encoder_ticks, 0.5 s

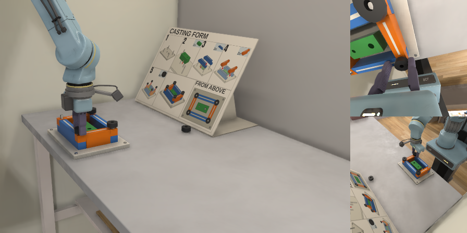R joints -36 32 -49 136 41 36 121, 405 -21 67, 0 0 -100, -8 -100 0, 37. Torso joints 500. Camera 87 -837 390, 57 76 -31, 81 -59 4
1638,2411,1490,3598,2510,2463,3430,37,500

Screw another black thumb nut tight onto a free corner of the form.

1622,2397,1462,3594,2474,2483,3449,37,500
